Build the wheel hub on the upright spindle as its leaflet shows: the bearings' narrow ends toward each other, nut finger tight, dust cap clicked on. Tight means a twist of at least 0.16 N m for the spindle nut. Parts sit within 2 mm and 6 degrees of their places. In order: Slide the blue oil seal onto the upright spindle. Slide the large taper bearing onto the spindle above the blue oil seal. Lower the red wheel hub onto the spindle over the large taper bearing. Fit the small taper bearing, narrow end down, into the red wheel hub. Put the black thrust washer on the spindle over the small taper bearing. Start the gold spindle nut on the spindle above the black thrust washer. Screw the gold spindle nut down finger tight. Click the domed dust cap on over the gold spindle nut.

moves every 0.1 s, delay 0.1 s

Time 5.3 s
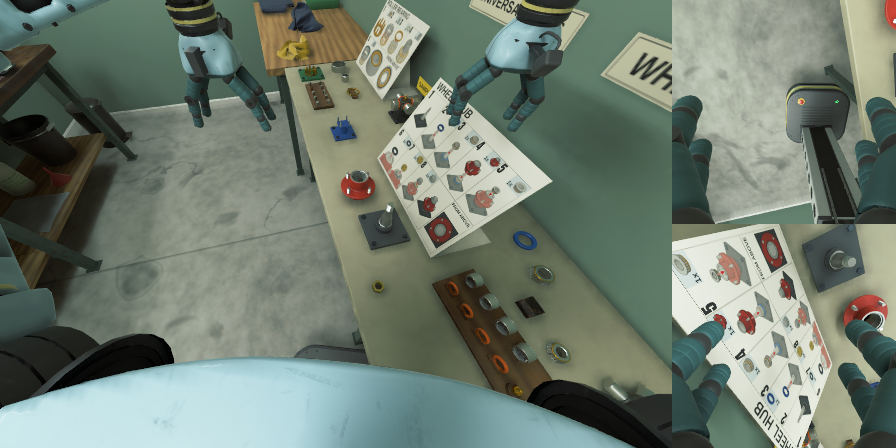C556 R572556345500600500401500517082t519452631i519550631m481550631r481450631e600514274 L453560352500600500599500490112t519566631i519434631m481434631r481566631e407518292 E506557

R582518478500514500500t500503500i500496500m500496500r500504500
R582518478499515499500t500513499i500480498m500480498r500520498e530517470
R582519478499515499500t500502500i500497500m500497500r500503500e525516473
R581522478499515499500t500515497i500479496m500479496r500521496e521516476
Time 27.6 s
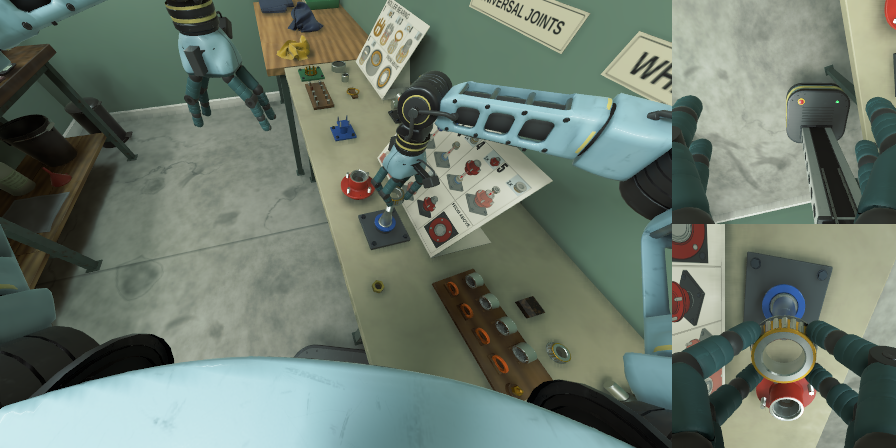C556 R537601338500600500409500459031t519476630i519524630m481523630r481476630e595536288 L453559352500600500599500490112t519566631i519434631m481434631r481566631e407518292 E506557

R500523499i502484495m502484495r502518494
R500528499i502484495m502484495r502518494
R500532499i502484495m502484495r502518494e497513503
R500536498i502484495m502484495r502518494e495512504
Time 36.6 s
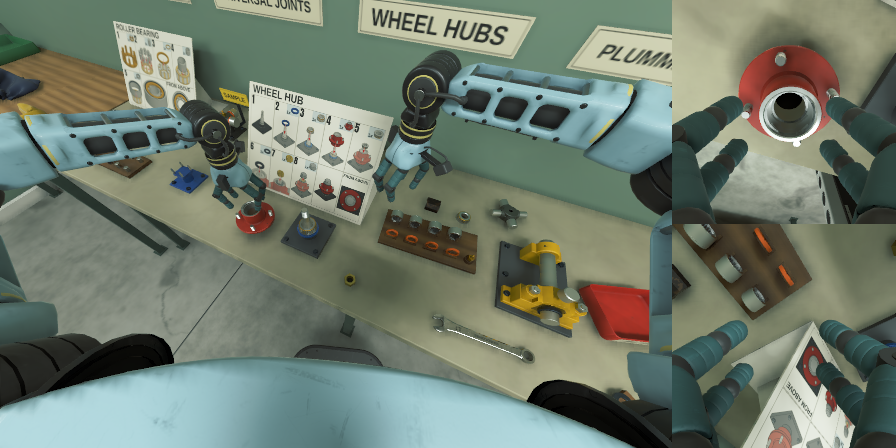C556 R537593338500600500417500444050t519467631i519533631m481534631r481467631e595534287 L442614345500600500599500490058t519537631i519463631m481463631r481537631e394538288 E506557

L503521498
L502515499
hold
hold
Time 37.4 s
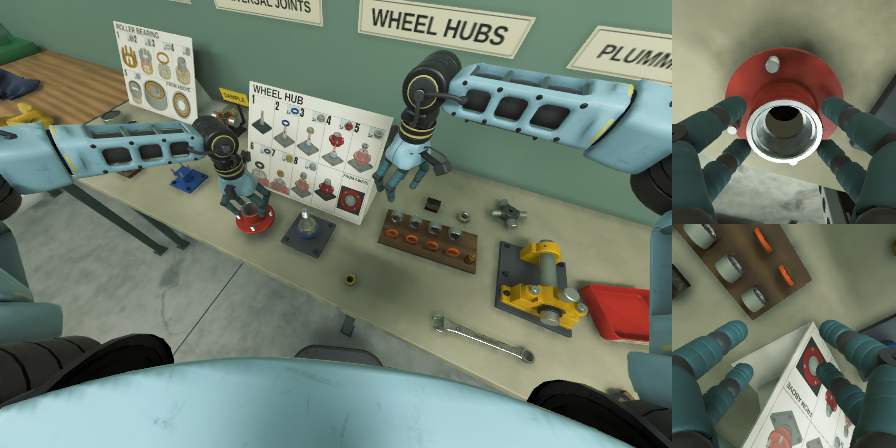C556 R537593338500600500417500444050t519467631i519533631m481534631r481467631e595534287 L443621345500600500599500490048t519532631i519468631m481468631r481532631e395540290 E506557

Lt500493498i500513497m500515496r500485496
Lt500483494i500528490m500531489r500470489
Lt500479492i500533486m500536485r500465485
Lt500478491i500535484m500538483r500462483
Lt499477491i500536483m500539482r500461482
Lt499478492
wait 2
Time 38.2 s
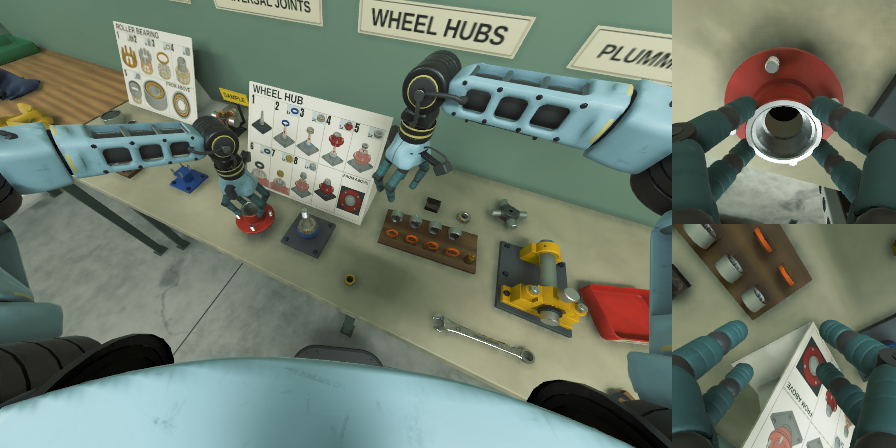C556 R537594338500600500417500444050t519467631i519533631m481534631r481467631e595534287 L443622344500600500599500490036t519526630i519473631m481471631r481529631e395540290 E506557

hold
hold
L500498498
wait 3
R505499490t500505500i500495500m500495500r500505500 L500488497
R510499482 L500476498
R517499471t500505500i500495500m500495500r500505500 L501458498
R522499464t500502499i500497499m500496499r500503499 L503442498
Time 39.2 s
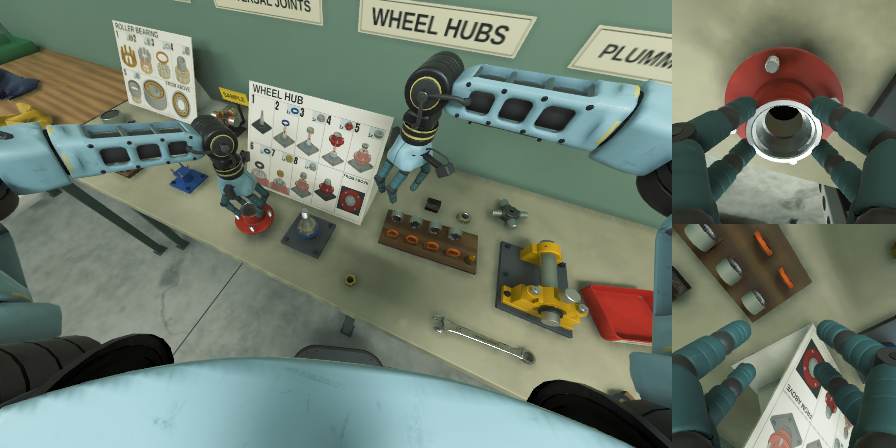C557 R539593336500600500417500444044t519470631i519530631m481531632r481470631e597533285 L443620344500600499599500490036t519526630i519474631m481471631r481529631e395540289 E505557

R523499464t500506499i500490498m500490498r500510498 L506427497e499478494
R519499469t500503500i500495499m500495499r500505499 L509423496e502476496
R512500480t500507499i500489498m500489498r500511498 L519425494e508475501
R506500489t500499501i500503501m500503501r500497501 L529433491e514477507
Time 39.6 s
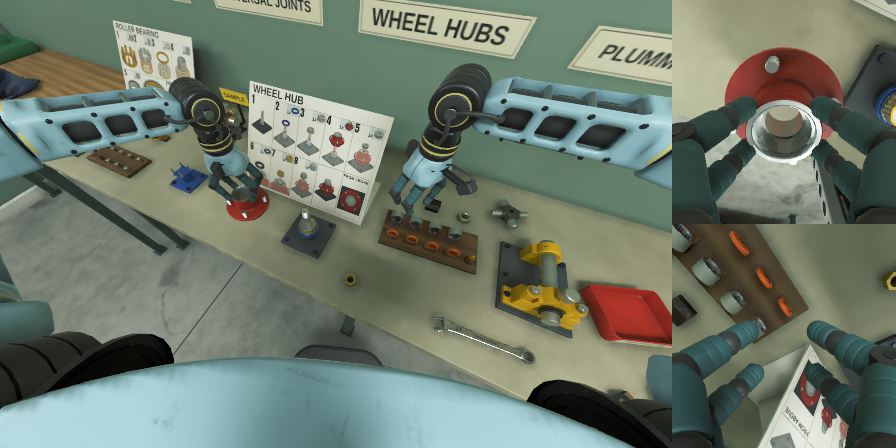C556 R545593326500600501417500444031t519475630i519523630m481523630r481477630e606533279 L444601344500600500599500490036t519526630i519474631m481471631r481529631e393534286 E506557

L543447488e521477513
L555460485e528478518
L563475482e533481521
L567488480e537485523
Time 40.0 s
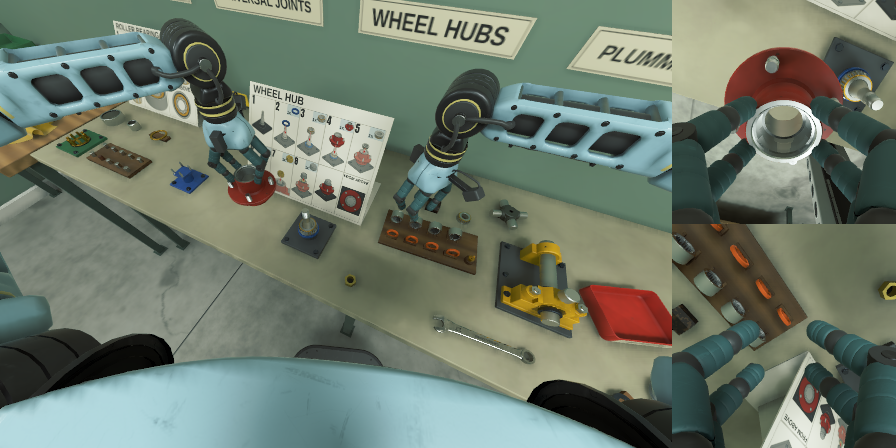C556 R546594324500600500417500444033t519475631i519525631m481525631r481476631e608534277 L455584341500600500599500490036t519526630i519474631m481471631r481529631e399527289 E506557

Rr500499500 L565500481e538490523
L559510482e538495523
L543522487e530502519
L527532491e520509515
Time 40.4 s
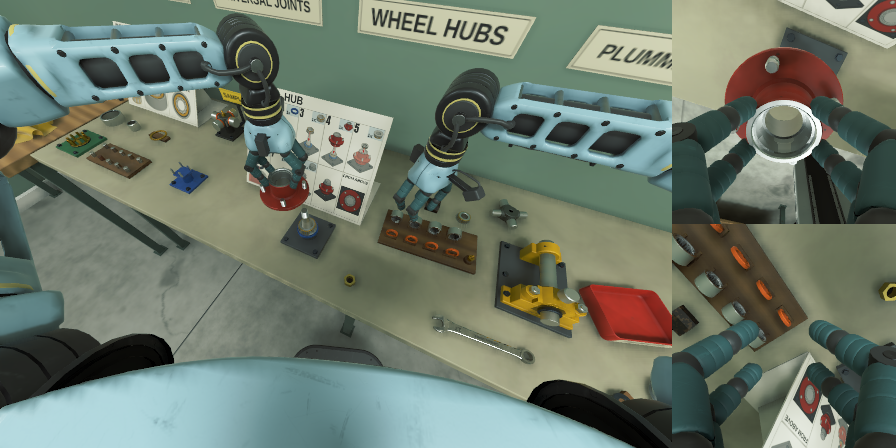C556 R546594324500600500417500444035t519475631i519525631m481526631r481474631e607533277 L477585335499600500599501490036t519526630i519474631m481471631r481529631e412523297 E506557

L512540495e511514511
L504542497e507516509
L500538498e504515507
L499530498e504513506
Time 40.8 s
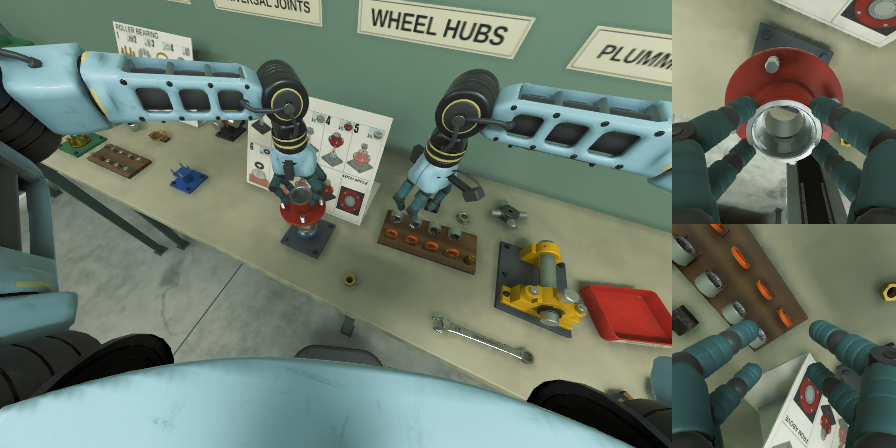C556 R546594324500600500417500444035t519475631i519526631m481526631r481474631e607534277 L482597333500600500599500490036t519526630i519474631m481471631r481529631e415527300 E506557

L500518498e503509504
Le502505502
Lt499479493i501535484m501539482r501461482
Li501535484m501539482r501461482
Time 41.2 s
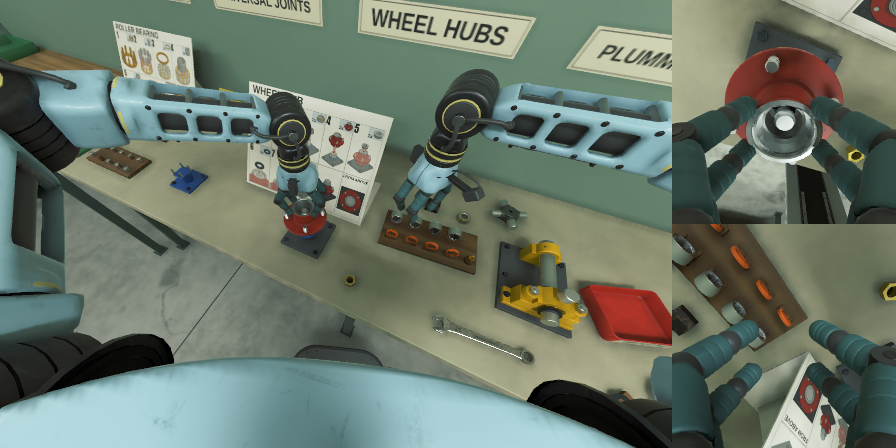C557 R546594324500600500417500444035t519475631i519526631m481526631r481474631e607534277 L482606333500600500599500490036t519526630i519474631m481471631r481529631e415530301 E506557

Li501535484m501539482r501461482
Li501535484m501539482r501461482
Li501535483m501539482r501461481
Li501535483m501539482r501461481
Li501535484m501539482r501461482
R500499497 Li501535484m501539482r501461482
Li501535484m501539482r501461482
Li502535484m502539482r502461482
Li502535484m502539482r502461482
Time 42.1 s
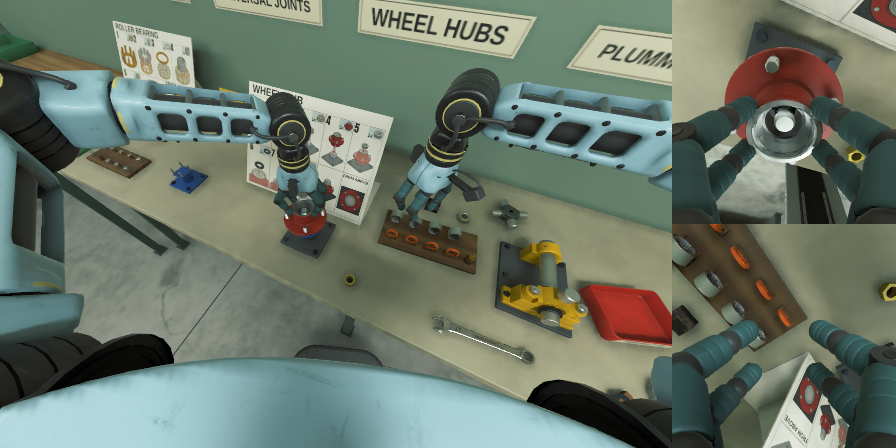C556 R546594324500600500417500444035t519475631i519526631m481526631r481474631e607533277 L482606333500600500599500490036t519526630i519474631m481471631r481529631e415530301 E506557

Li502535484m502539482r502461482
Li502535484m502539482r502461482
L500498498i502535484m502539482r502461482
L500503498i502535484m502539482r502461482
L500509498i502535484m502539482r502461482
L500513498i502535484m502539482r502461482
L500513498i502535484m502539482r502461482
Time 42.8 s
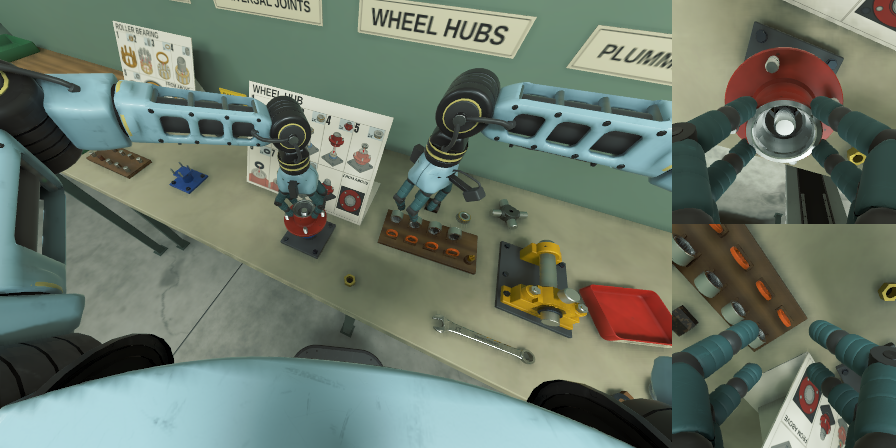C556 R546594324500600500417500444035t519475631i519526631m481526631r481474631e607533277 L482608333500600500599500490036t519526630i519474631m481471631r481529631e415531302 E506557

L500511498i502535484m502539482r502461482
L500506498i502535484m502539482r502461482
Li502535483m502539481r502461481
Li502535484m502539482r502461482
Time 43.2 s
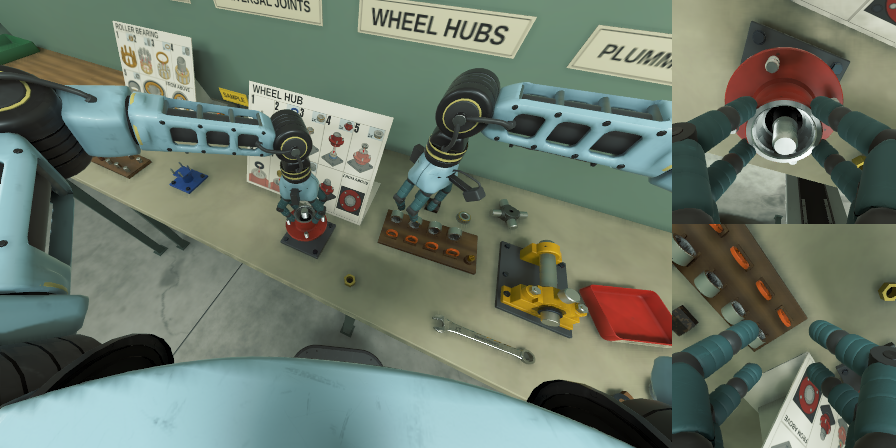C557 R546594323500600500417500444035t519475631i519526631m481526631r481474631e607533277 L482613333500600500599500490036t519526630i519474631m481471631r481529631e416533302 E506557

L500496498i502535484m502539482r502461482
Li502535484m502539482r502461482
Li502535484m502539482r502461482
R502499499 L500500498t499484495i502528489m502531488r502469488
R512500503500503500500 Lt500495499i501510498m501511498r501489498
R525502509500507500500 Lt500501500i500499500m500499500r500501500
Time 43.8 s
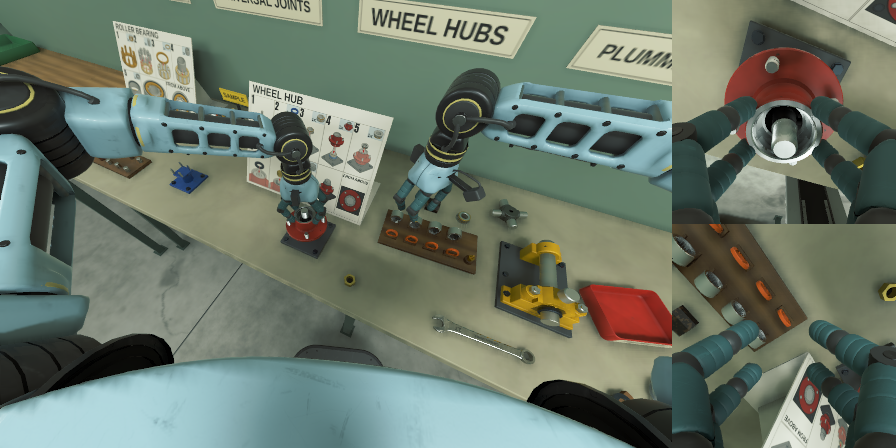C556 R546594324500600500417500444035t519475631i519526631m481526631r481474631e607534277 L482614334500600500599500490037t519526630i519473631m481471631r481529631e416534303 E506557

R544505518500514500500 Lt500503500i500497500m500497500r500503500
R560506525500521500500 Lt500504500i500495500m500495500r500504500
R572508530500529500500 Lt499506501i500493500m500495500r500505500
R577509532500534499500 L500498499t499506501i500493500
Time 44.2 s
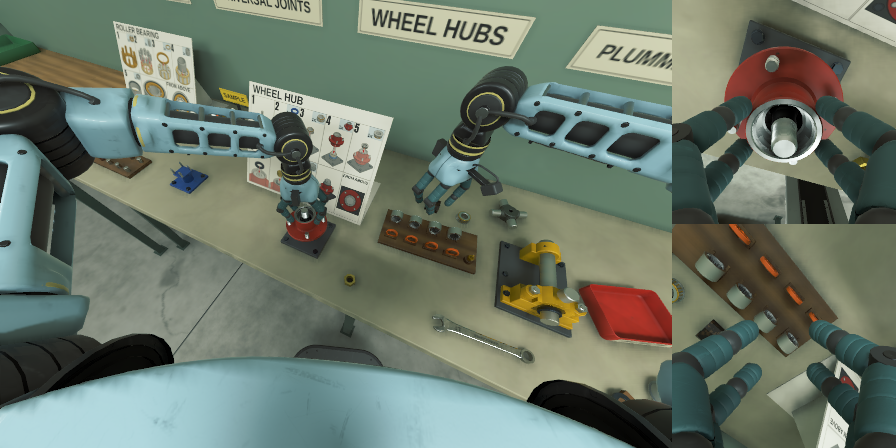C556 R560595330499600500409499458035t519475631i519526631m481526631r481474631e611535274 L482614334500600500599500490046t520530630i519469631m481467631r481533631e416534303 E506557

R579514532500538499500e509506490 L500491499i500496500m500499500r500501500
R577521531500540499500 L500481500t500501500i500499500
R570534529501540499500 L499472499
R561548525501539499500 L499466499
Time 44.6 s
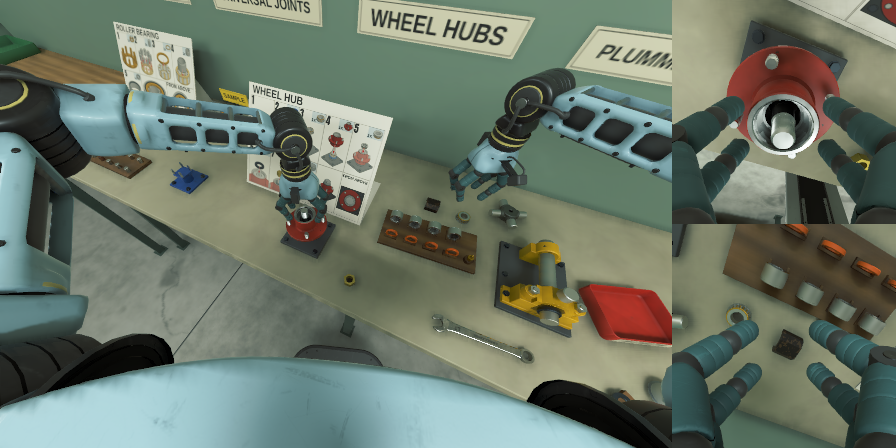C556 R585601341499600499400499498035t519475631i519526631m481526631r481474631e615538270 L482611334500600500599500490055t519535631i519464631m481464631r481535631e416533303 E506557

R545562518501535499500 L499463499e499484495
R530569511501530498500 L500462499e499482494
R515563505501522498500 L499467499e500485495
R506551501501514499500 L499473499
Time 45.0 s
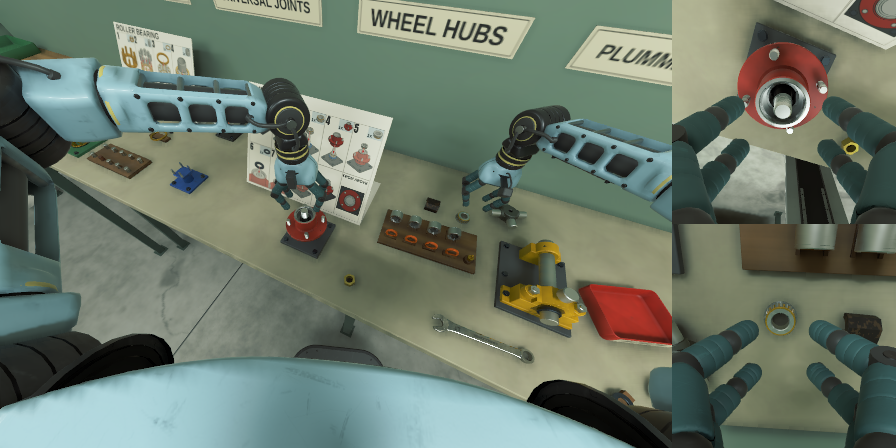C556 R599620347499600499407500535035t519475631i519526631m481526631r481474631e613545273 L482599334500600500599500490055t519535631i519464631m481465631r481535631e414528301 E506557

R500531499 L499482499
R499515499
R499505499
hold
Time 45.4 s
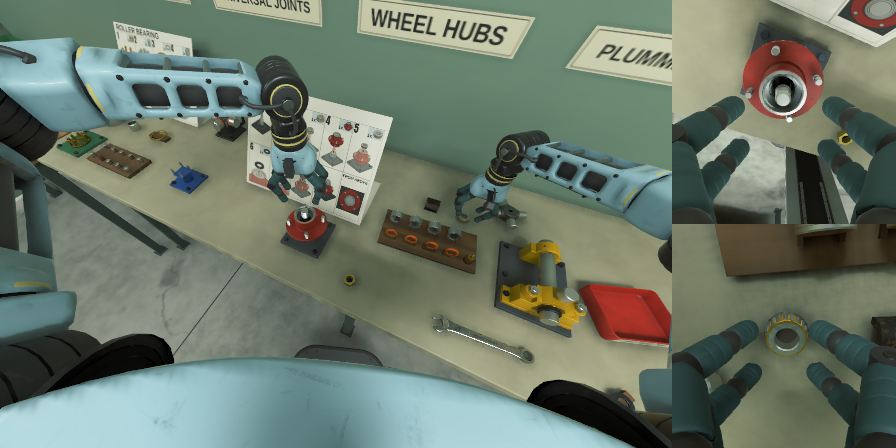C556 R600630347500600500410500544035t519475631i519526631m481526631r481474631e611550275 L482593334500600500599500490055t519535631i519464631m481465631r481535631e414525300 E506557

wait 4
R498498500 L498500499
hold
hold
hold
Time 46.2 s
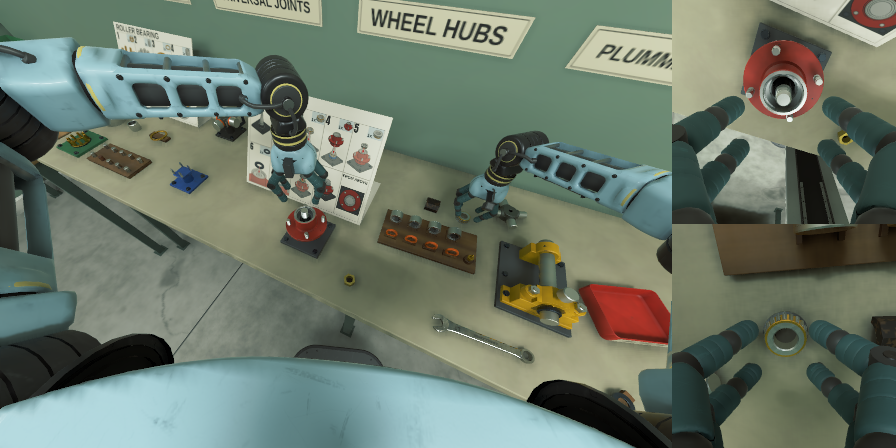C556 R600630347500600500410500544035t519475631i519526631m481526631r481474631e611550275 L482593334500600500599500490055t519535631i519464631m481465631r481535631e414525300 E506557

hold
R499505498
R498511497
R498516497 L499500499
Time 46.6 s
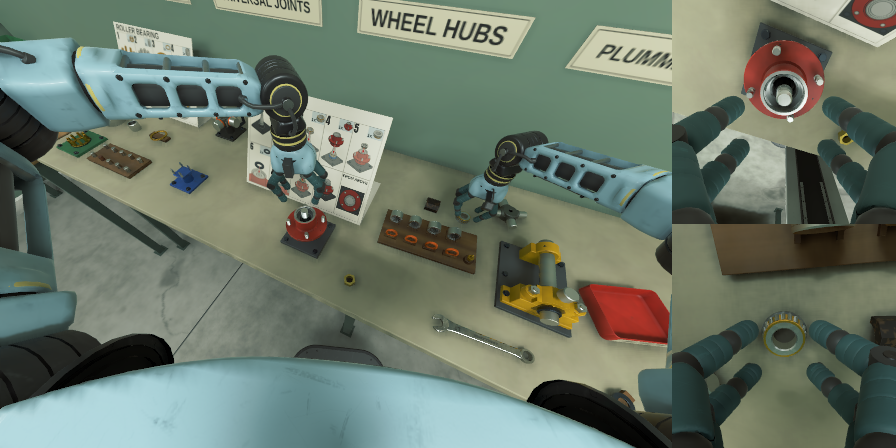C556 R600631347500600500410500544035t519475631i519526631m481526631r481474631e611551275 L482594334500600500599500490055t519535631i519464631m481465631r481535631e414525300 E506557

R499516497
R499511499
hold
hold
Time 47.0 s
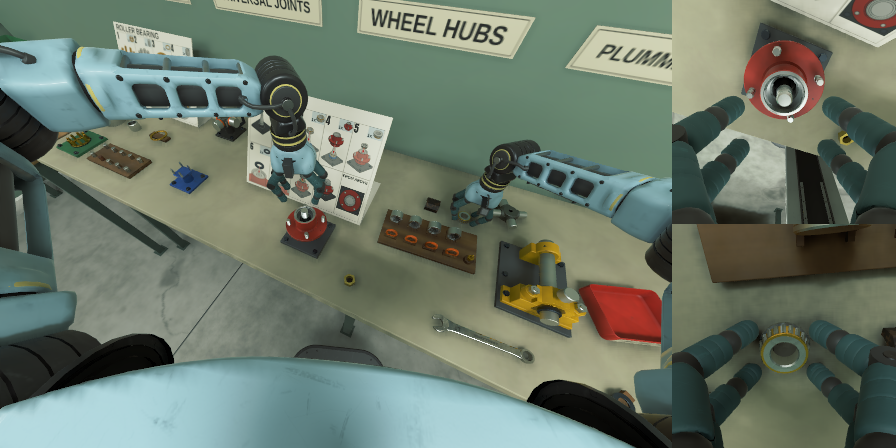C556 R600636347500600500410500544035t519475631i519526631m481526631r481474631e610553276 L482594334500600500599500490055t519535631i519464631m481465631r481535631e414525300 E506557

Rt500507500i500494500m500494500r500506500
Rt500513500i500488500m500488500r500512500
Ri500488500m500488500r500512500
Rt500503499i500496499m500495499r500504499
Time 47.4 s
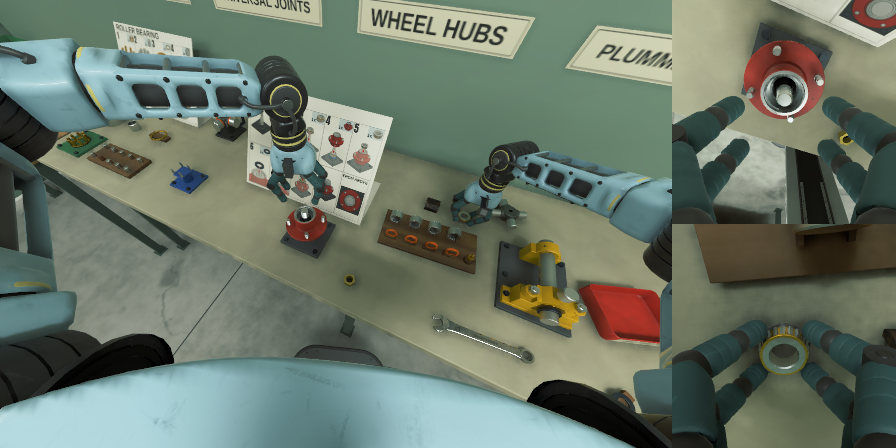C556 R600636347500600500410500544019t519483632i519519631m481519631r481481631e610553276 L482594334500600500599500490055t519535631i519464631m481465631r481535631e414525300 E506557

Rt500505497i500492496m500491496r500508496
Rt500510495i500485493m500484493r500515493
Rt500512495i500483493m500482492r500518492
Rt499510496i500485494
hold
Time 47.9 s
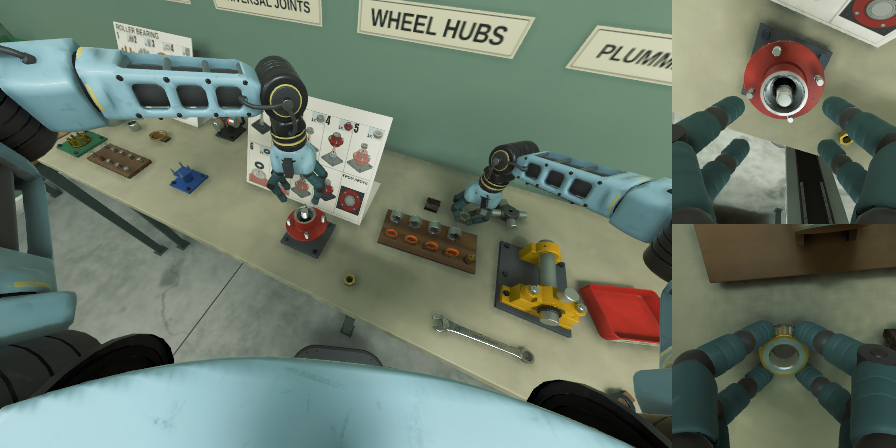C556 R600636347500600500410500544012t519487630i519514630m481516630r481484630e610553276 L482594334500600500599500490055t519535631i519464631m481465631r481535631e414525300 E506557

Ri500486494
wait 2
R499487498 L507496496500500492500t500488500i500512500m500512500r500488500
R499473498500501501500 L515493494499501482500
R499453498501502507500 L523490491497502467500t500499500i500502500m500502500r500498500
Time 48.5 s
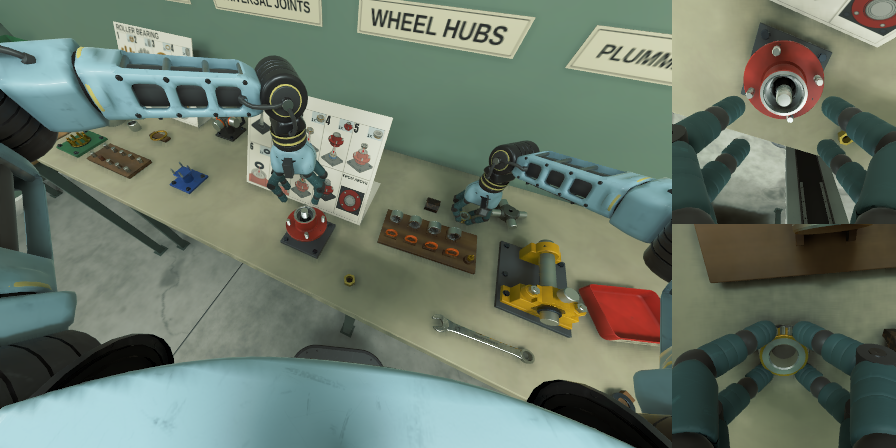C556 R600636347500600500410500544010t519487629i519514630m481516630r481484630e610553276 L482593334501600500599499490050t519532631i519466631m481467631r481533631e414525300 E506557

R498437498501503515500 L528489490496502454500t500493498i500513497m500513497r500487497
R491427495502504525500 L529488489495503445500t500497500i500504500m500504500r500497500
R482424492502505532500 L529488490495502440500t500490498i500513497m500514496r500486496
R468430486502506539500 L529488491496502438500t500501501i500499501m500500501r500500501
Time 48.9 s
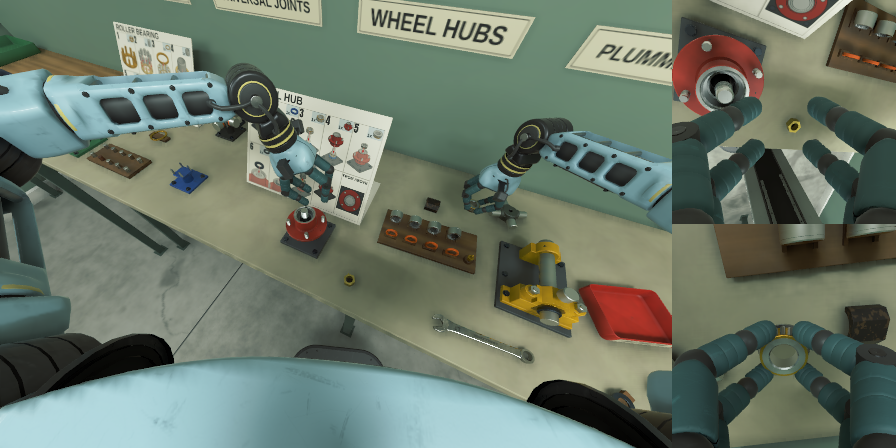C556 R599619346487599501412488546010t519487629i519514630m481516630r481484630e615548271 L492590331542590495590457488029t519523630i519478630m481478630r481522630e402534295 E505557

R455439481501506543500e516497474 L530489492496501437500t500502501m500497501r500503501
R443453477501506547500 L531490492497500439500
R434464474500506549500 L532490493497498442500
R428473473499505550500 L531490494497497454500
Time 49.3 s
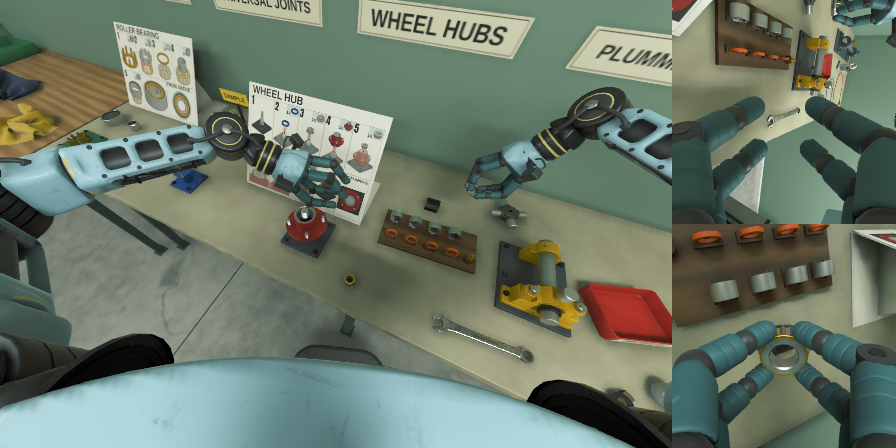C556 R586598342446584506429451551010t519487629i519514629m481516630r481484630e621546262 L504586327589544488543410490029t519523631i519478631m481479631r481522631e393554288 E506557

R426478471498504550500 L528491494498497467500e516547498
R425480471498504549500 L519493496499498481500e513527501
R425481471497503546500 Le508514501
R426481472497502540500 L503498498
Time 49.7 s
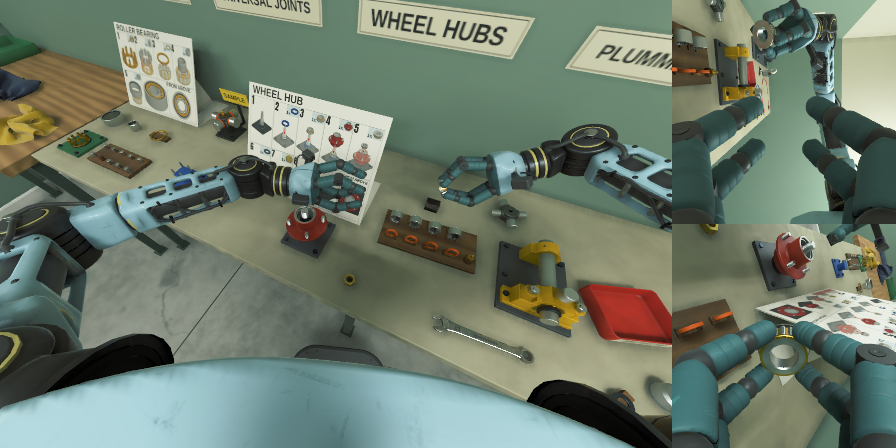C556 R561590334411545509467423554010t519487629i519514629m481516630r481484630e624552254 L513582325599503489503400493030t519523631i519478631m481477631r481523631e397570287 E506557

R429482474497501534500
R440485478498501525500
R454489483498501516500
R472494488
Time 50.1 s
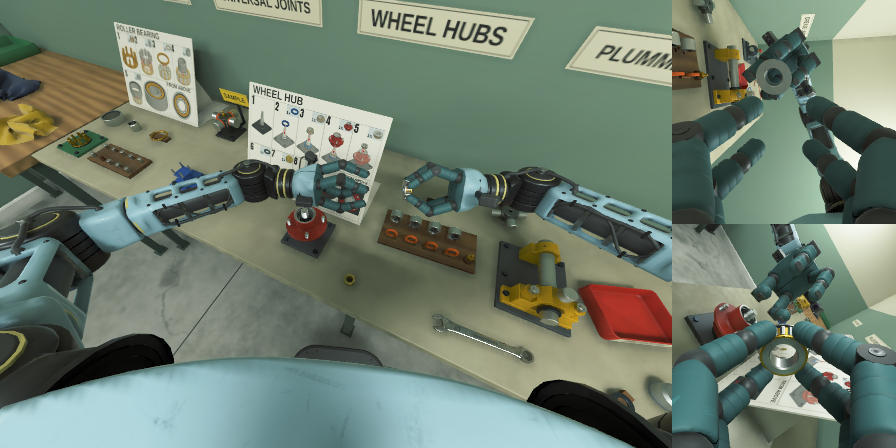C556 R538583326401507510499417556010t519487629i519514629m481516630r481484630e624559253 L514582325599500489499400493030t519523631i519477631m481477631r481523631e397572287 E506557

R486497493
hold
R498499498500500501500
R499499499
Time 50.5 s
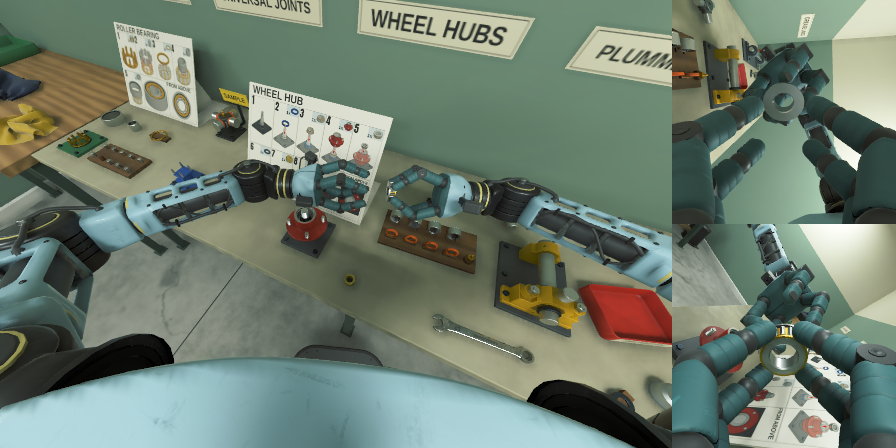C556 R531582323401501511506418557010t519487629i519514629m481516630r481484630e623560253 L514582325599500490499400493030t519523631i519477631m481477631r481523631e397572287 E506557

hold
hold
L508499498
L516499497
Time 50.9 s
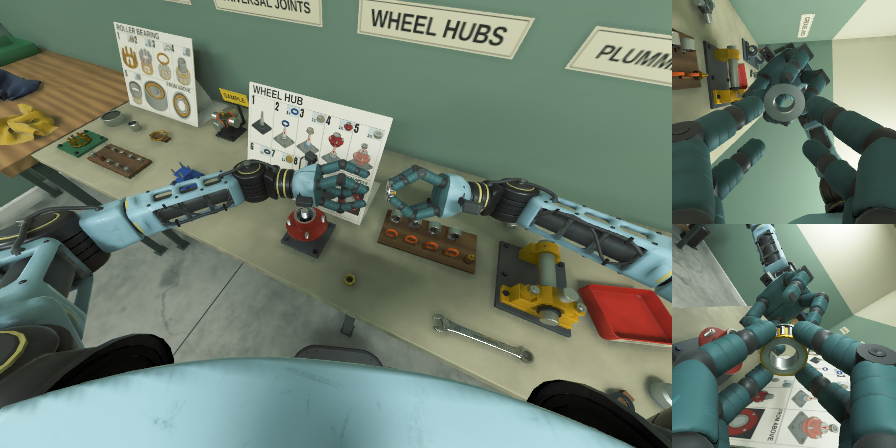C556 R531582323401500511506418557010t519487629i519514629m481516630r481484630e623560253 L514582325599500490499400493030t519523631i519477631m481477631r481523631e397572287 E506557

L522499497
L522500497
L520500497
L517500497
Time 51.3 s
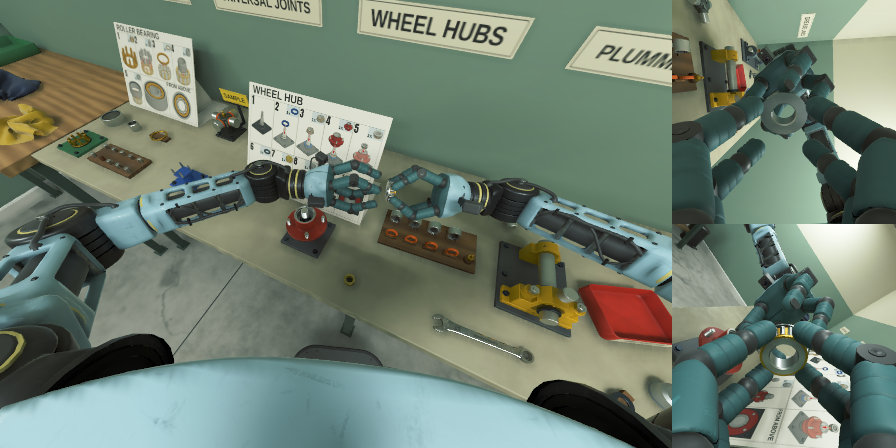C556 R531582323401500511506418557010t519487629i519514629m481516630r481484630e623561253 L521582325599500489499400493030t519523631i519477631m481477631r481523631e401573289 E506557

L511499497
hold
hold
Lt500495500i500505500m500505500r500495500
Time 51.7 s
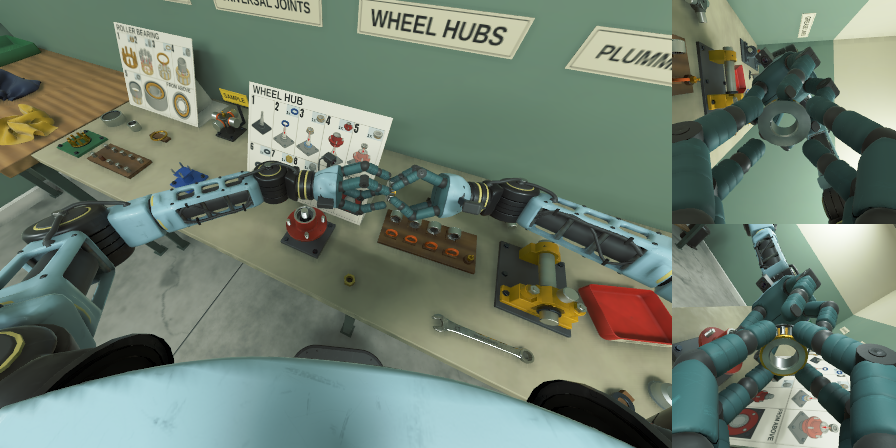C556 R531582323401500511506418557010t519487629i519514629m481516630r481484630e623560253 L524582324599500489499400493030t519523631i519477631m481477631r481523631e404574291 E506557

hold
Lt500495500i500505500m500505500r500495500
Lt500495500i500505500m500505500r500495500
Lt500495500i500505500m500505500r500495500
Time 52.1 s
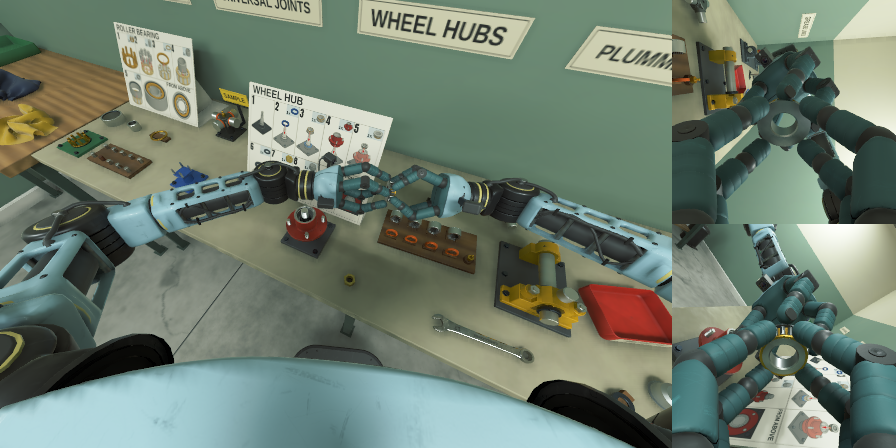C556 R531582323401500511506418557010t519487629i519514629m481516630r481484630e623560253 L525582324599500490499400493020t519518631i519482631m481482631r481518631e404574291 E506557

Lt500495500i500505500m500505500r500495500
Lt500494500i500505500m500505500r500495500
Lt500494500i500501500m500505500r500495500
Lt500498499i500502499m500502499r500498499
Lt499494497i500510496m500509496r500491496
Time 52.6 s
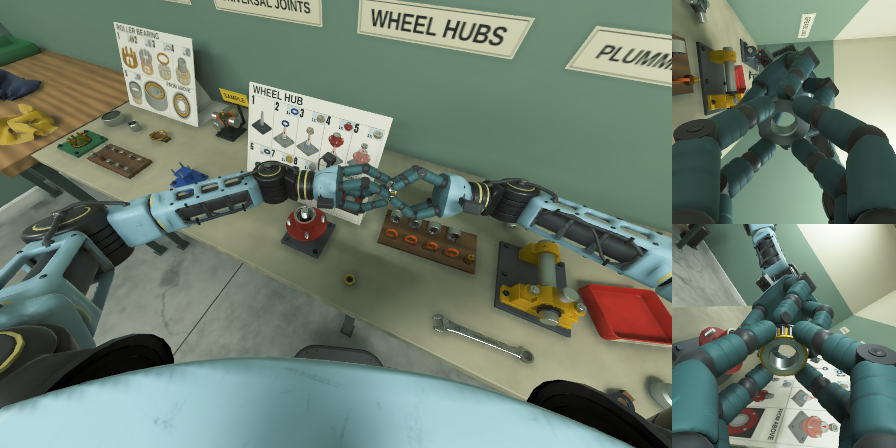C556 R531582323401500511506418557010t519487629i519514629m481516630r481484630e623560253 L524582324599500490499400493012t519513632i519485632m481486632r481513632e404574291 E506557

L500500499t499489495i500517493m500517493r500484493
Lt499486493i500521490m500521490r500480490
hold
hold
Rt499506497i500489495m500485494r500515494
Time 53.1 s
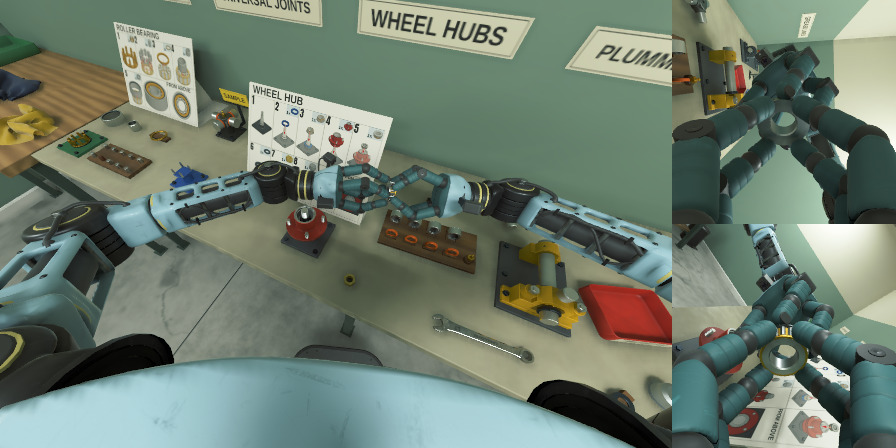C556 R531582323401500511506418557009t519487629i519513629m481516630r481484630e623560253 L524582324599500489499400493011t519513631i519485631m481486632r481513631e404574291 E506557

R499499499501500500500t499499500i500497499m500494498r500506498
Rt499491501i500507501m500504500r500496500
Rt499489502i500511502m500508501r500493501
Rt499490502i500511502m500509501r500493501
Rt500495501r500494501 Lt499488495i500519492m500518492r500483492
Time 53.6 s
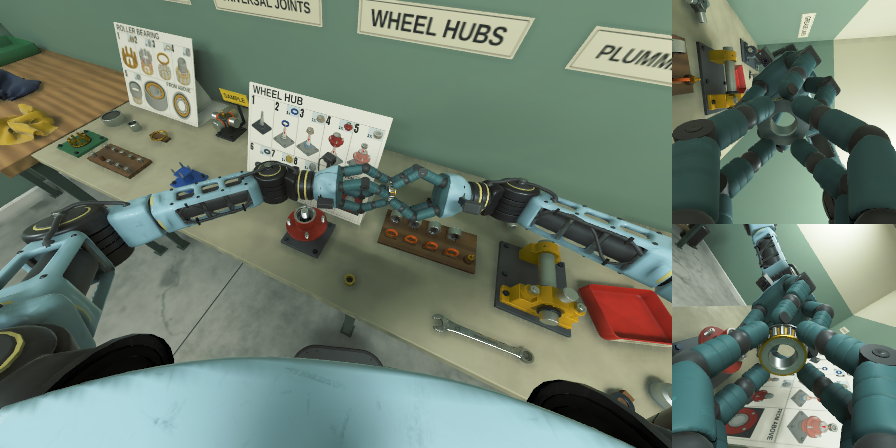C556 R531582323401500511506418557026t518478631i519520630m481521631r481479631e623561254 L524582324599500489499400493011t519513631i519485632m481486632r481513631e404574291 E506557

Rt500499500i500503500m500503500r500497500
Rm500501500r500499500
R506500498500500499500i500499500m500499500r500501500
R518500497501500497500
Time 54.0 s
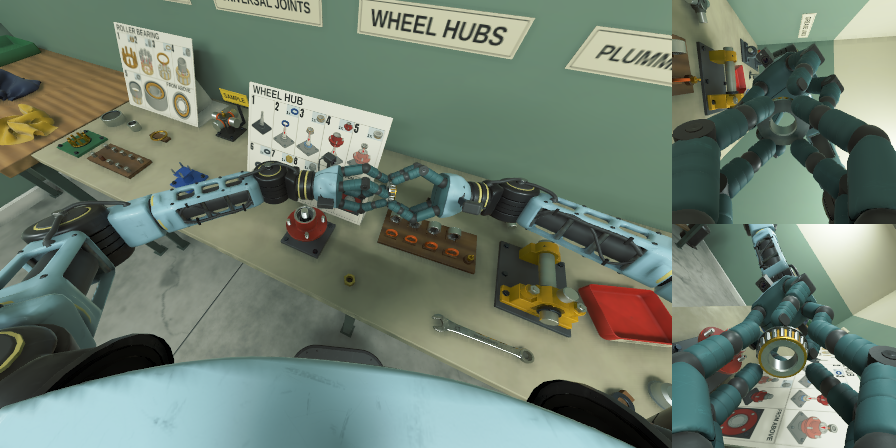C556 R531582323401500511506418557033t518476631i519525631m481525631r481475631e623561254 L524582324599500490499400493011t519513631i519485632m481486632r481513631e404574291 E506557

R533498493507499487500t500502499i500497499m500497499r500503499 L493499500500500502500
R546495486515497472500t500507498i500491497m500490497r500510497 L481499501501500506500
R552491481522493459500t500503499i500496499m500495499r500504499 L468502502502500518500
R551490477526489450500t500506499i500490498m500490498r500510498 L456505504504501534500
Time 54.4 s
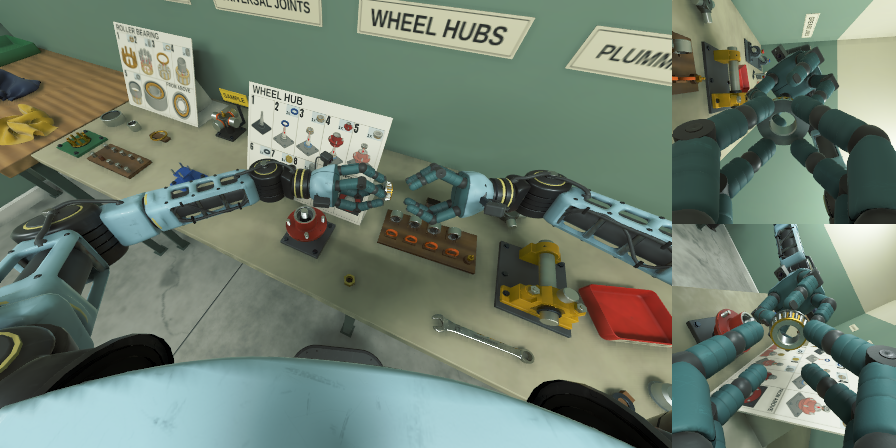C556 R542581320402516510491413549024t518480630i519520630m481519630r481480630e625556248 L521582324599504490503400493011t519513631i519485632m481486632r481513631e402572291 E506557

R547489477526485445500t500498502i500503502m500504502r500497502 L450509507505501549500t499487494i500521490m500520490r500481491
R544490478525481443500 L449512511506500559500m500521490r500480491e496409507
R543491479522476443500t500497501 L452515514506499564500e514413512
R543491478518472443500 L454516515507498566500e531421516
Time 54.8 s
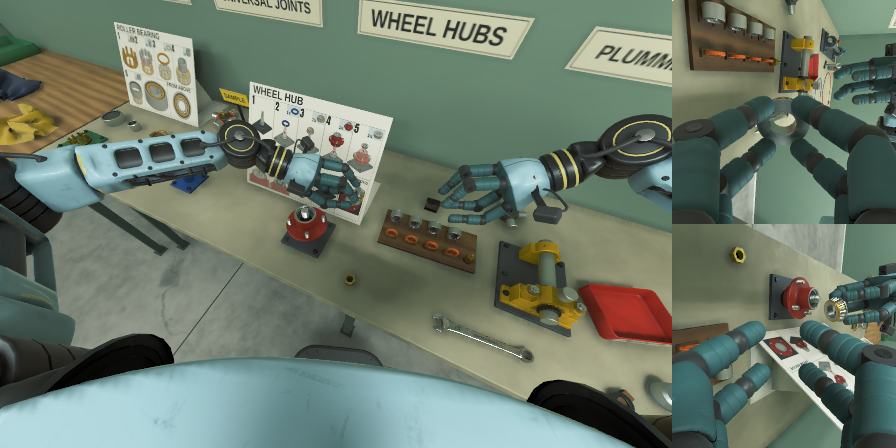C556 R557579313425566506436426518025t518479631i519520631m481520631r481480631e629548239 L507586326585552489551415487011t520513631i519485632m481486632r481513631e396550292 E506557

R545491477513469444500m500501500 L454518515508498566500e545432519
R547490475509468446500i500501500r500499500 L453520515508499565500e554442519
R546491475505472453500 L455521514507499556500
R541491477502478465500 L461521511506499542500
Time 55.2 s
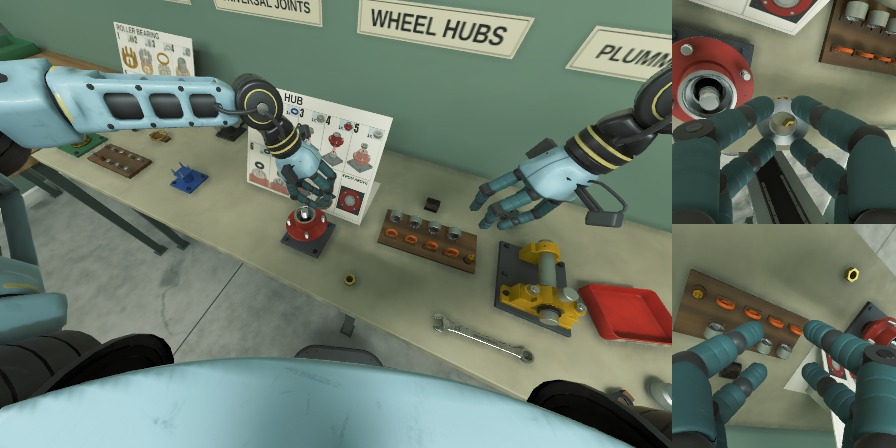C556 R573578305475597502405475482027t518478631i519522631m481522631r481478631e628544242 L491594331531595495593469483011t520513631i519485632m481486632r481513631e406528296 E506557

R530494482500486478500 L472517507504500527500
R517496489 L483511503
R506498495499497495500
hold
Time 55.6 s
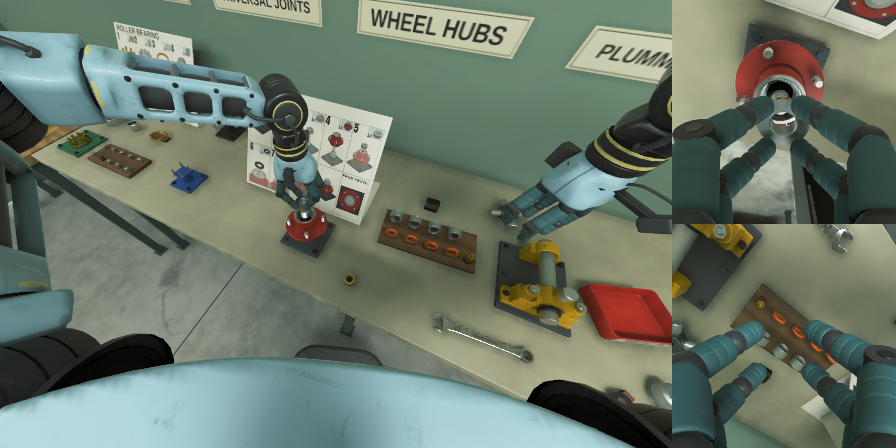C556 R583576300499600501405499468027t518478631i519522631m481522631r481478631e628543241 L482599334501600500598499482011t520513631i519485632m481486632r481513631e416522300 E506557

hold
hold
L500505499
L501510498
